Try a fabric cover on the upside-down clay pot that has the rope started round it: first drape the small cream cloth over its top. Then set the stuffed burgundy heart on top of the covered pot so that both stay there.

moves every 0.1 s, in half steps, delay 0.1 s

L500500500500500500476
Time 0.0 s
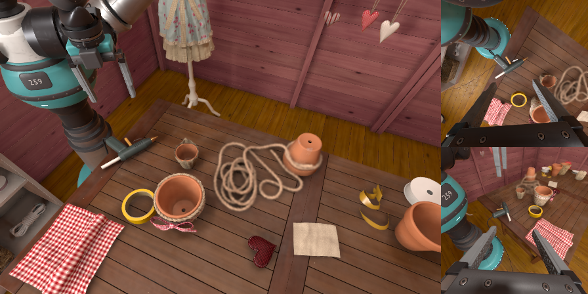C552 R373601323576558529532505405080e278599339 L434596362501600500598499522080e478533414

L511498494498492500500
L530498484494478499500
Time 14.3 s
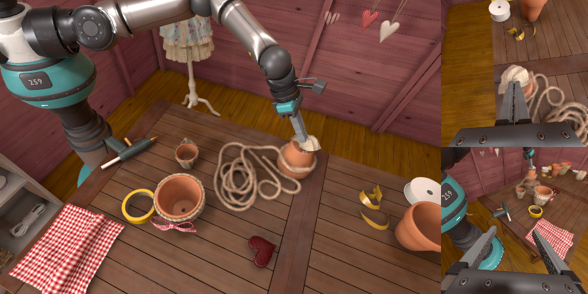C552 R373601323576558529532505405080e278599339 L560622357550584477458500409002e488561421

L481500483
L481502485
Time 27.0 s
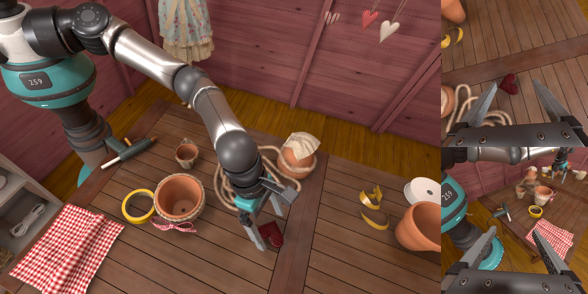C552 R373601323576558529532505405080e278599338 L532632297537589475445500417080e482592370

L500524508502536502500
L501524508500536502500
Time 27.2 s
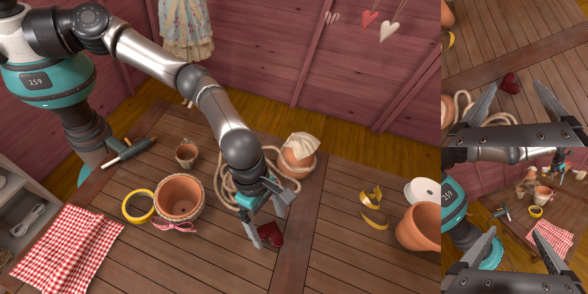C552 R373601323576558529532505405080e278599338 L532634298533590471434501425080e483593373

L501526508500536502500
L500524510502534502500
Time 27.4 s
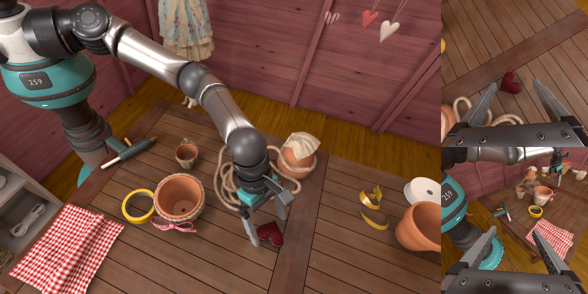C552 R373601323576558529532505405080e278599338 L532636299530590468426501432080e484593376

L500522508502534502500
L499520506502534500500
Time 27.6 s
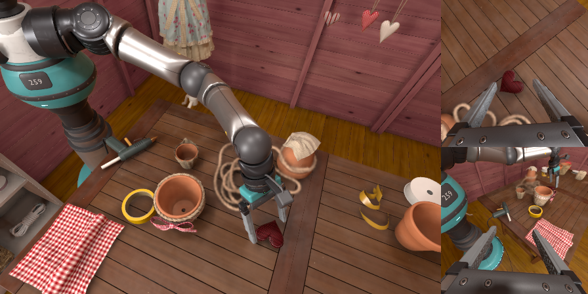C552 R373601323576558529532505405080e278599338 L532639300524590465416501445080e485594378

L501520504500528500500
L500520502500520502500
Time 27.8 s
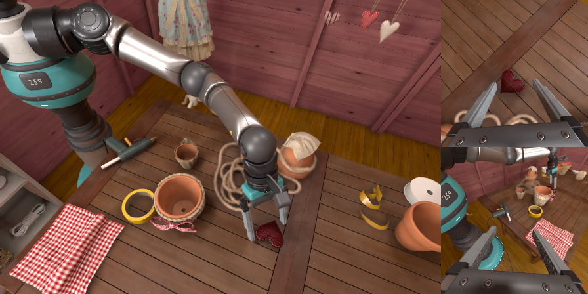C552 R373601323576558529532505405080e278599338 L532642300519591462410501456080e485594379

L500528502500512500500
L500536502500504500500
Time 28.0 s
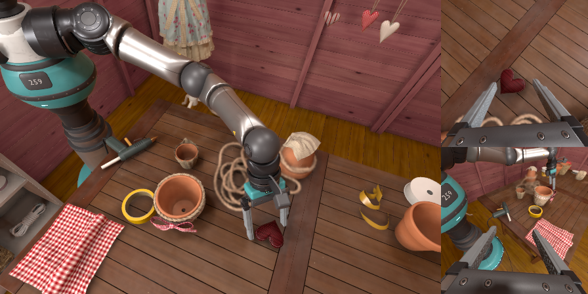C552 R373601323576558529532505405080e278599338 L532643301517591461408500461080e485594379

L500536500
L500530498
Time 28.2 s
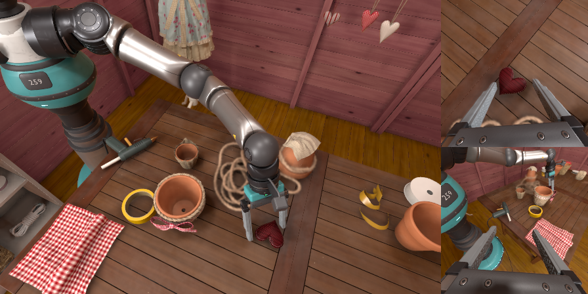C552 R373601323576558529532505405080e278599338 L533648301516591461407500463080e484596379

L502518498
hold
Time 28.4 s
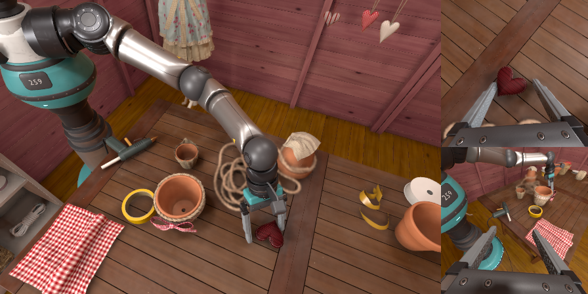C552 R373601323576558529532505405080e278599338 L533651301516591461407500463080e484597378

hold
hold
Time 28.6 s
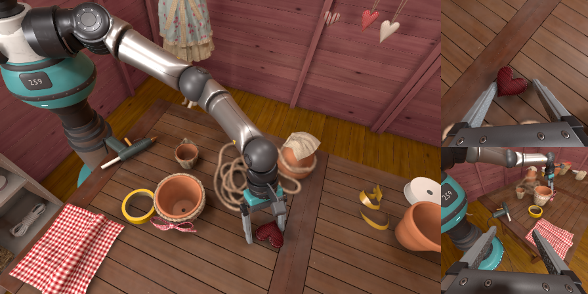C552 R373601323576558529532505405080e278599338 L533651301516591461407500462080e484597378

L500498500500500500467
hold
hold
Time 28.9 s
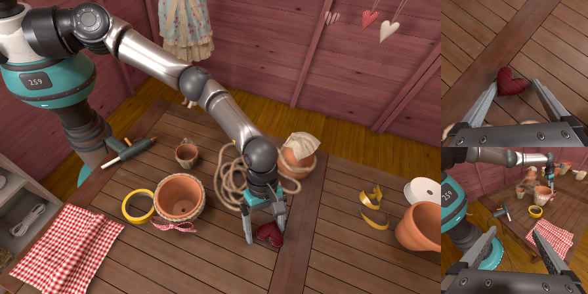C552 R373601323576558529532505405080e278599338 L533651301516591461407500463075e484597378

hold
hold
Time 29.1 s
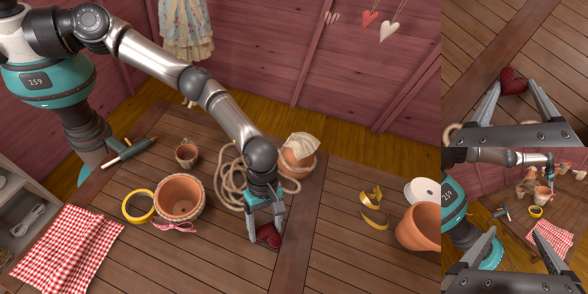C552 R373601323576558529532505405080e278599338 L533651301516591461407500463057e484597378

hold
hold
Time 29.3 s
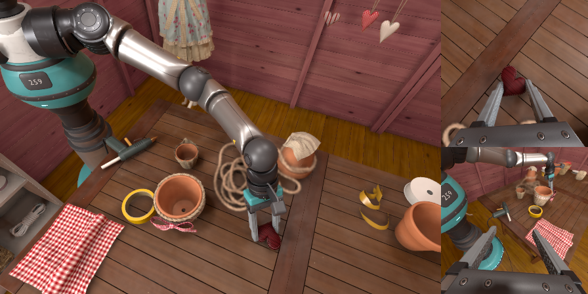C552 R373601323576558529532505405080e278599338 L533651301516591461407500463048e484597378

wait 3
L498488502
L499472504
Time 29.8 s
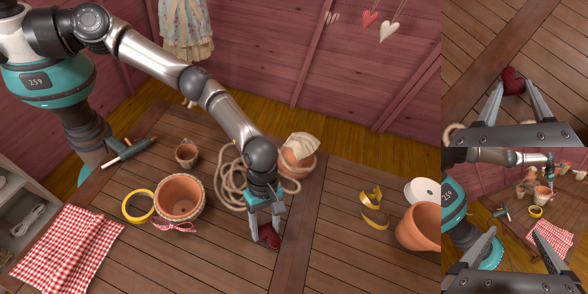C552 R373601323576558529532505405080e278599338 L533651301516591461407500462048e484597378

L501456506
L503446507
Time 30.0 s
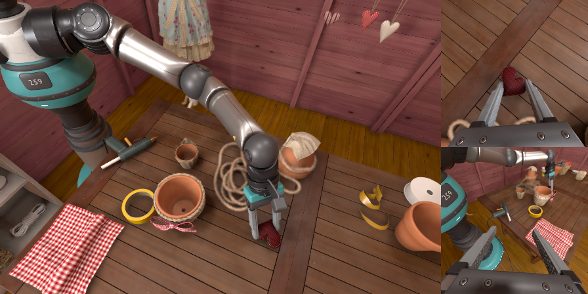C552 R373601323576558529532505405080e278599338 L532647301516591461407500463048e484596379

L509440513500492500500
L511440516500482500500
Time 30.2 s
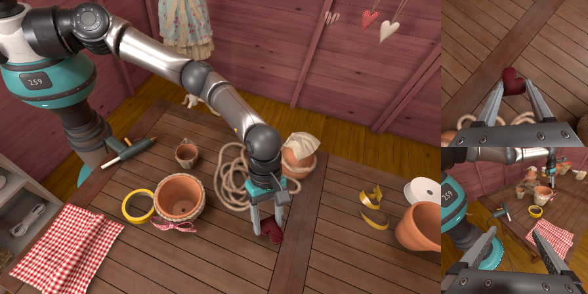C552 R373601323576558529532505405080e278599338 L533641302516591461408500462047e485594380

L514438520500478500500
L517440523502478500500
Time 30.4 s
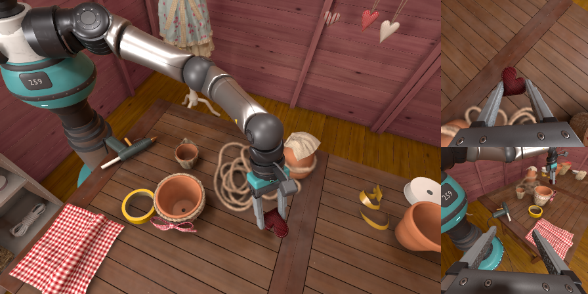C552 R373601323576558529532505405080e278599338 L534636303519591462410500457047e486592381

L514452520500482500500
L509470513500488500500
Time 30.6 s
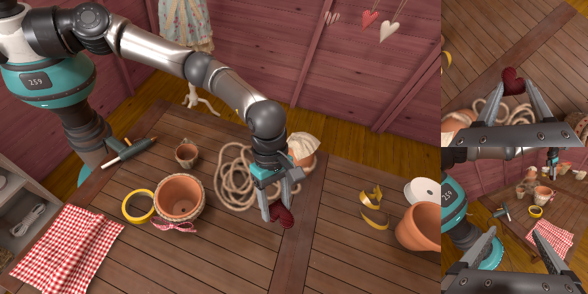C552 R373601323576558529532505405080e278599338 L536628306522591464415500448047e487589382

L503486507500494500500
L500496500500498500500
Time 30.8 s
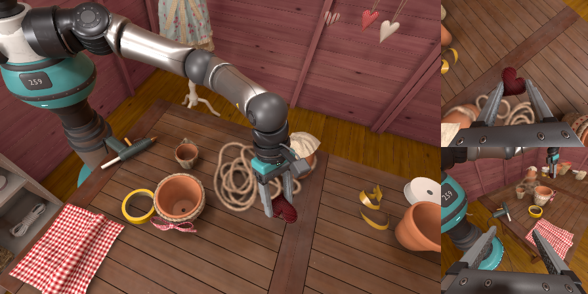C552 R373601323576558529532505405080e278599338 L536625308523591465417500445047e488588383

hold
L500500500
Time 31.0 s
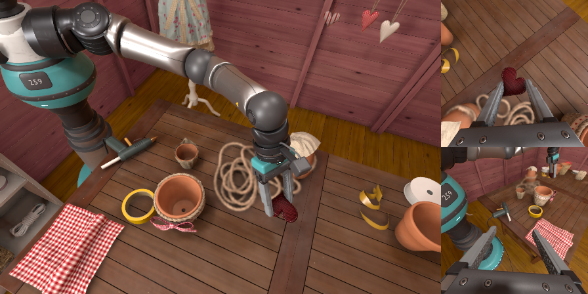C552 R373601323576558529532505405080e278599338 L537625308524591465417500444047e488588383

L502498502
L507492515500496500500
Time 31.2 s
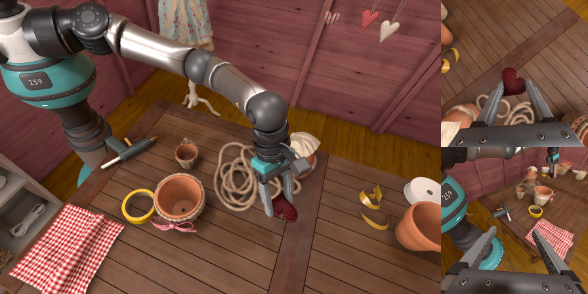C552 R373601323576558529532505405080e278599338 L537625308524591465417500444047e488588383

L514486530500490500500
L527476554498482498500
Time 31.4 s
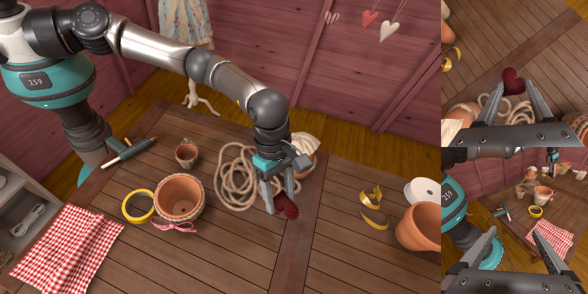C552 R373601323576558529532505405080e278599338 L538624310525591466418500442047e488587384

L536466573498476498500
L545462587498470498500
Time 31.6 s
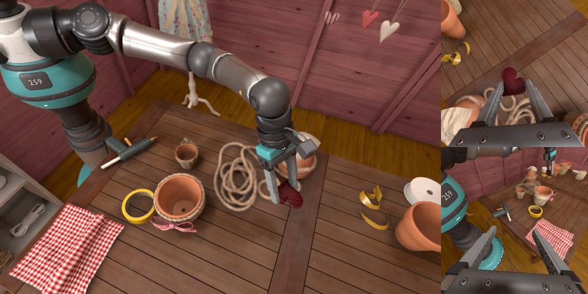C552 R373601323576558529532505405080e278599338 L541620316528590467423501436047e490586389

L547466595498468498500
L549476599498468498500
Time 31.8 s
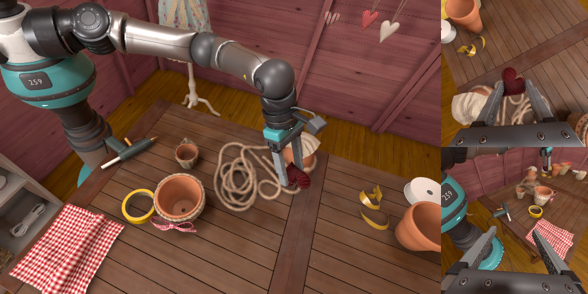C552 R373601323576558529532505406080e278599338 L546616326533589470431501427047e491583396

L547486599498470498500
L543498589498472498500
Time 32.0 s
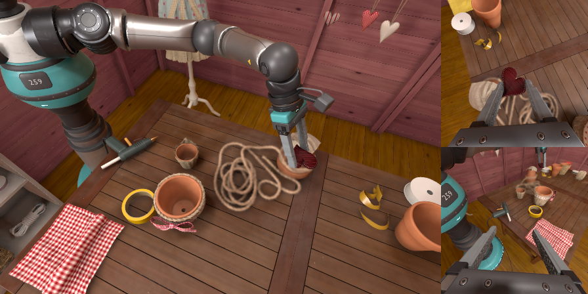C552 R373601323576558529532505406080e278599338 L551613337537589473440500420047e492579404

L538508580498474498500
L525518556500482498500
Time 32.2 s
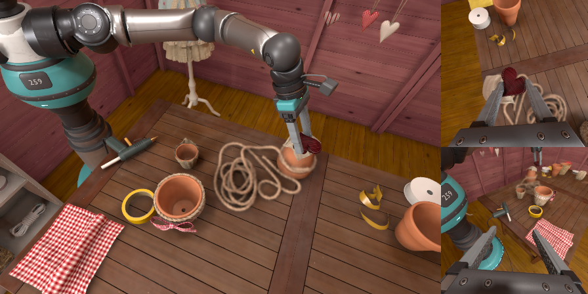C552 R373601323576558529532505406080e278599338 L555613346541588476449500414047e491574412

L515522534500490500500
L508528519
